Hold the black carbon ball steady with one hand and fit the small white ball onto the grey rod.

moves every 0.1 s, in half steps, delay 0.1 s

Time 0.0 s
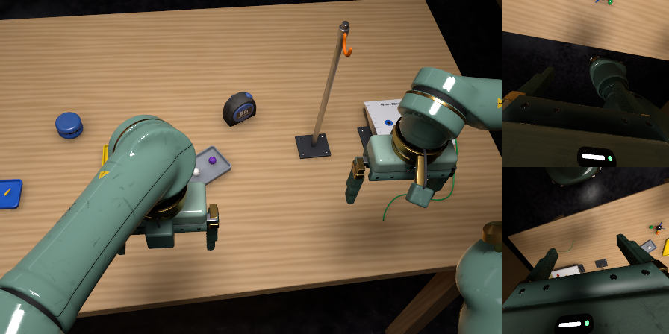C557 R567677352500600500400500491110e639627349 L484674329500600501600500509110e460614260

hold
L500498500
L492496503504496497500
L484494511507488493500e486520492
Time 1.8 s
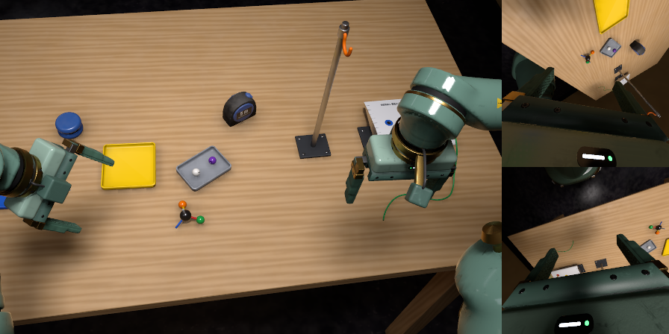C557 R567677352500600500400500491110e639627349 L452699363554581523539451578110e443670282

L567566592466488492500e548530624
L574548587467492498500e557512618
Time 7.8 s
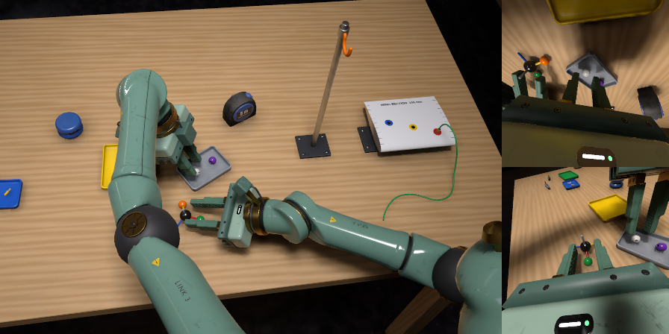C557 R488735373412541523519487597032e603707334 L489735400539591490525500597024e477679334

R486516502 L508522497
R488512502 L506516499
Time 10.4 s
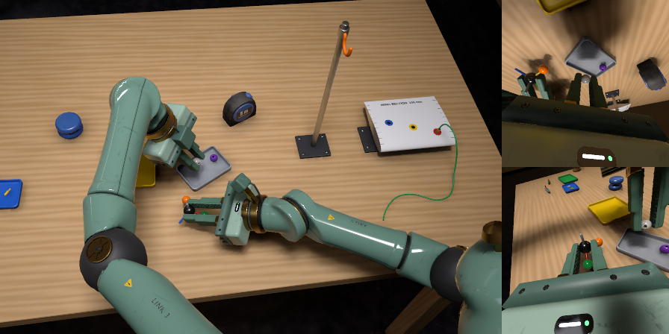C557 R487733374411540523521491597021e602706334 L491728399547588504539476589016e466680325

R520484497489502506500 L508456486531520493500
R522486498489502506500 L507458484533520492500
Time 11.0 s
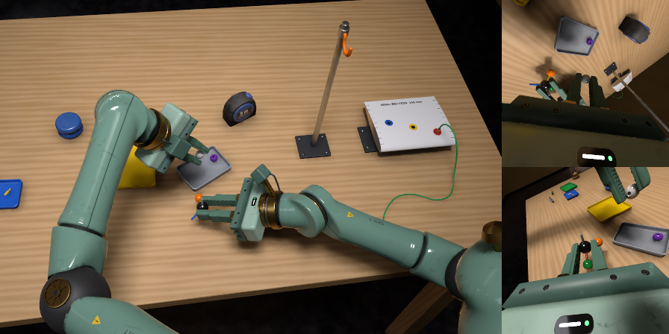C557 R493729374409537520523504597021e610710335 L494716395555581522553446566016e455682311

R520490499487502504500 L512474478534518498500
R518490499489502506500 L512478478535516500500
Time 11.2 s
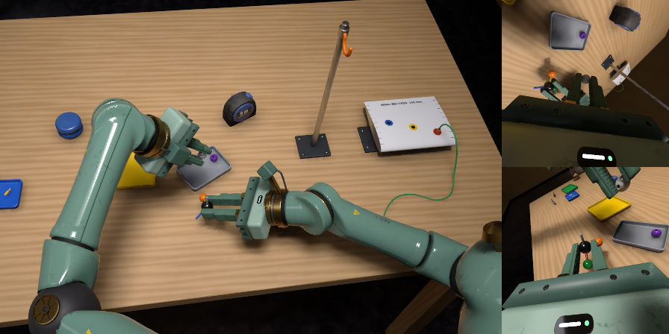C557 R496728373409536518524510597021e612711336 L495712392558576530557436552016e453682306

R516488499489502506500 L514482475535516500500
R512490498489502506500 L514484475537516502500
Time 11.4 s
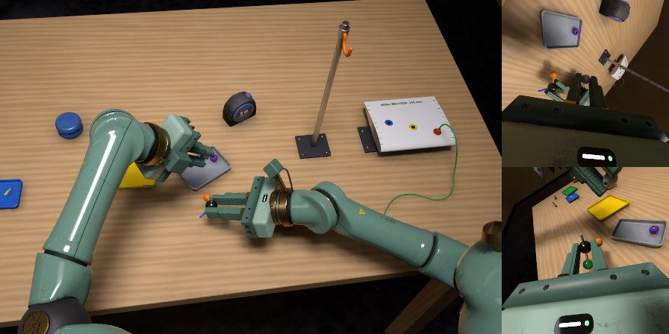C557 R498727373408535518524515596021e614712336 L496710390560572536560430540016e450683301

R508494499489502504500 L512488476537514502500
R504494499489500504500 L512492478535512504500
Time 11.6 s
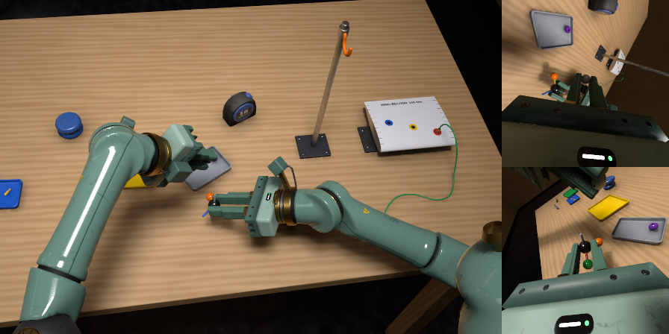C557 R499726373408534517525519595021e616713336 L498708387562567542562426526016e448683295

R502496500489500504500 L512494478535512504500
R502498500492502503500 L513496480538512506500
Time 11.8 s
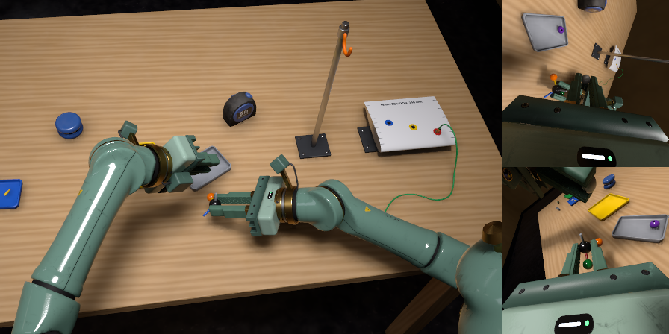C557 R499725373407533515524524594021e616713336 L499708385563562548564425513016e446683290

L511500480538512506500
L509502482536510506500
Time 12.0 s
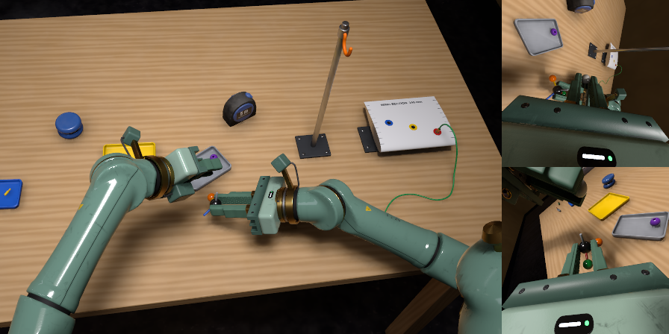C557 R499725373407533515525526593021e616714335 L500707383564556553566425499016e445682285

L509504484536508508500
L508506486538508510500
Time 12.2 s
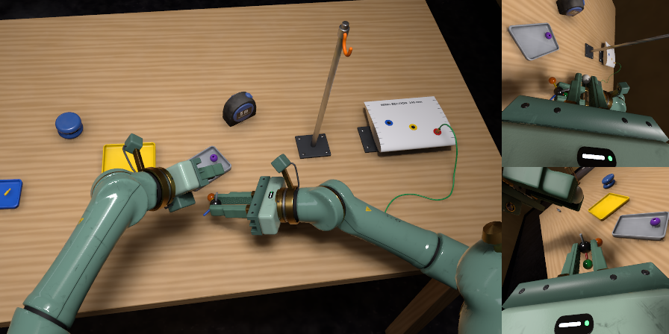C557 R499725373407533516525526593021e616714335 L501708381564550558568428487016e444681280

L506508487538508510500
L504510489536506510500
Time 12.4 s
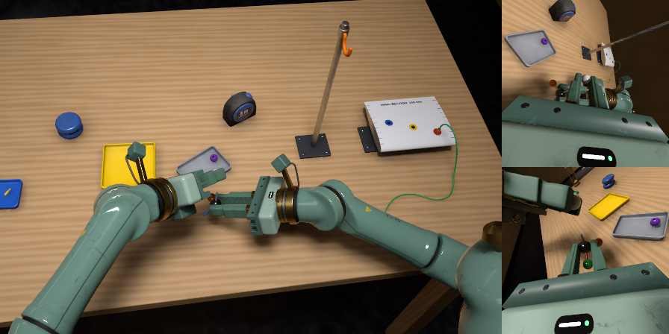C557 R499725373407533516525526593021e616714335 L501709380564543563570433475016e443680277

L505510493537504512500
L505508495539504512500
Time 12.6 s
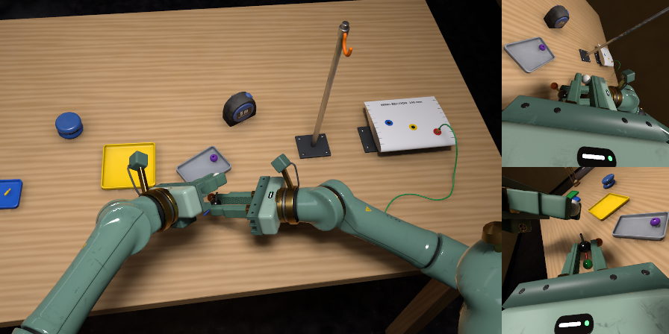C557 R499725373407533516525526593021e616714335 L502710379564537567572439466016e443680274

L503508495537504512500
L501508496533502513500e516552477
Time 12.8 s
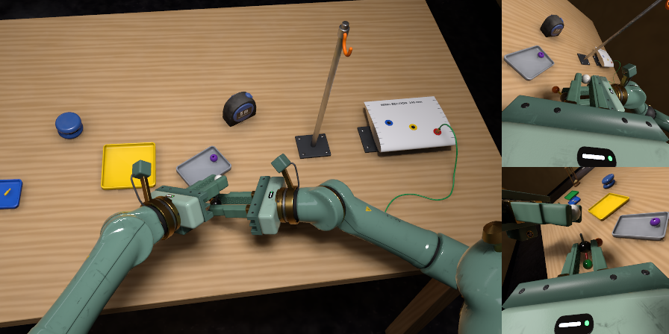C557 R499725373407533516525526593021e616714335 L502711378563530571573448456016e444684271

L502506498528500511500e517548479
L500504498517500507500
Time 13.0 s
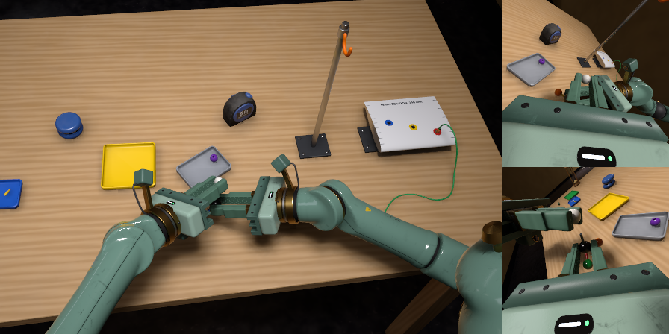C557 R499725373407533516525526593021e616714335 L502712378563525574575457451016e446689269

L500500500
hold
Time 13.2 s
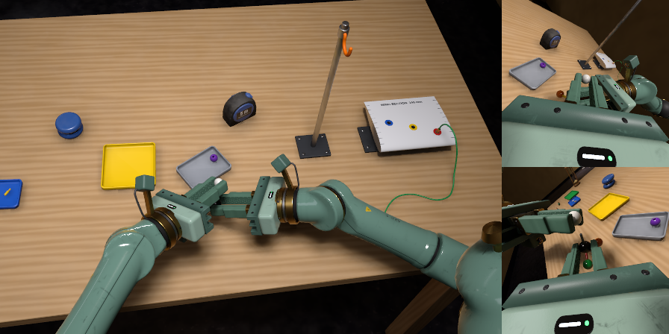C557 R499725373407533516525526593021e616714335 L502712378562522575576461449016e447693267

hold
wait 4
R502500500
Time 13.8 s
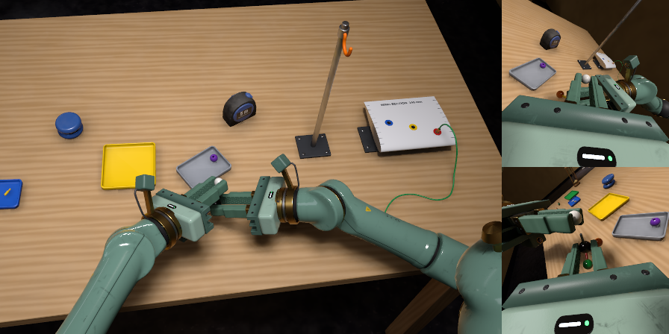C557 R499725373407533516525526593021e616714335 L502712378562522575576461449016e447693267

hold
hold
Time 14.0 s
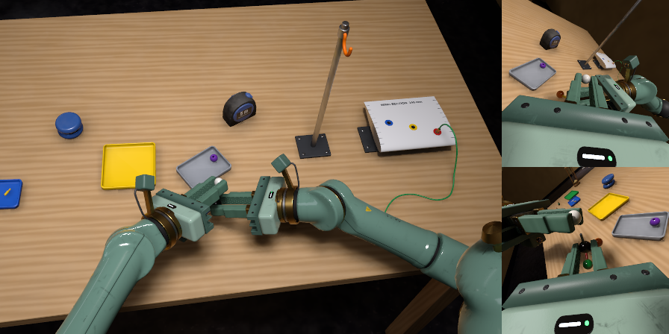C557 R500725373407533516525526593021e616714335 L502712378562522575576461449016e447693267

R500498498
L500502498
L500506498
